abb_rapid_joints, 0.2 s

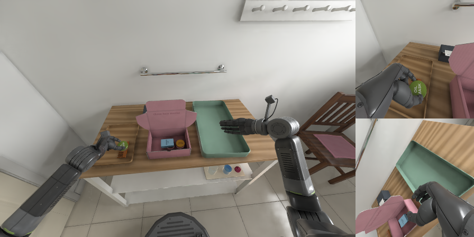R joints 12 33 12 118 60 -82 97, 469 -262 221, 36 89 -29, 60 -46 -65, 37, tips 15 21 124, 21 73 125, 4 73 125, -12 74 122, -28 76 109. L joints 8 47 -19 119 20 -62 87, 477 263 99, 35 -47 -81, -80 -59 0, 26, tips 15 -17 124, 15 -73 125, 6 -44 64, -10 -42 58, -22 -41 52. Torso joints 316. Base. Head -5 42. Camera 86 -7 633, 72 -6 -69, -9 -100 0
T_ROB_R: MoveAbsJ [11.7,33.4,12.1,118.2,60.0,-82.1,96.8], vmax, fine, tool0;
T_ROB_R: g_MoveTo 37.4;
T_ROB_R: Set_thumb [15.1,20.9,124.0];
T_ROB_R: Set_index [21.0,73.1,125.3];
T_ROB_R: Set_middle [4.1,73.5,125.2];
T_ROB_R: Set_ring [-12.4,73.8,121.7];
T_ROB_R: Set_little [-27.7,76.1,109.4];
T_ROB_L: MoveAbsJ [8.3,46.9,-18.6,119.3,20.2,-61.6,87.1], vmax, fine, tool0;
T_ROB_L: g_MoveTo 26.5;
T_ROB_L: Set_thumb [15.1,-17.1,124.4];
T_ROB_L: Set_index [14.9,-73.0,125.4];
T_ROB_L: Set_middle [6.4,-44.2,64.4];
T_ROB_L: Set_ring [-10.1,-41.5,57.7];
T_ROB_L: Set_little [-21.6,-40.8,52.4];
Set_torso [316.4];
Set_base [0.0,0.0,0.0];
Set_head [-5.0,41.9];

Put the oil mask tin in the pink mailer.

T_ROB_R: MoveAbsJ [11.8,33.5,12.1,118.0,60.4,-82.1,96.3], vmax, fine, tool0;
T_ROB_R: g_MoveTo 37.7;
T_ROB_R: Set_thumb [15.2,20.1,124.1];
T_ROB_R: Set_index [20.9,72.8,125.3];
T_ROB_R: Set_ring [-12.5,74.0,121.7];
T_ROB_R: Set_little [-27.6,75.9,109.4];
T_ROB_L: MoveAbsJ [15.2,39.7,-24.5,120.5,16.8,-68.8,85.9], vmax, fine, tool0;
T_ROB_L: g_MoveTo 11.1;
T_ROB_L: Set_thumb [15.6,-19.7,124.4];
T_ROB_L: Set_index [15.0,-70.0,125.2];
T_ROB_L: Set_middle [6.4,-44.1,68.4];
T_ROB_L: Set_ring [-9.7,-41.8,60.0];
T_ROB_L: Set_little [-21.1,-40.2,55.0];
Set_base [-0.1,0.0,0.0];
Set_head [-5.1,41.8];
